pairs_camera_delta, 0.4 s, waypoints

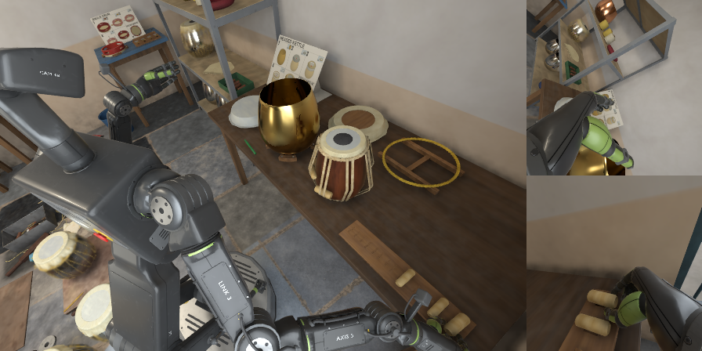R 476 394 612, 73 7 68, 53 57 -63, 13, tips 15 27 125, 15 68 126, 6 43 74, -10 40 66, -21 39 60. L -321 -380 849, 92 -39 -3, 21 58 -79, 96, tips 15 12 123, 21 -106 124, 4 -106 125, -13 -107 122, -28 -104 102. Base. Camera 821, -17 -65 -74

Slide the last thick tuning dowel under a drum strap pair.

R: position x=+0 y=+0 z=+0 grip=-13 thumb thumb_x=+1 thumb_y=+13 thumb_z=-4 index index_x=+2 index_y=-15 index_z=-4 middle middle_x=+0 middle_y=+0 middle_z=-2 ring ring_x=+0 ring_y=+0 ring_z=-3 little little_x=+0 little_y=+1 little_z=-2 | L: position x=+0 y=+0 z=+0 rotation rx=-0.1 ry=+0.1 rz=+0.0 | base forward=+0 left=+0 turn_left=+0.0
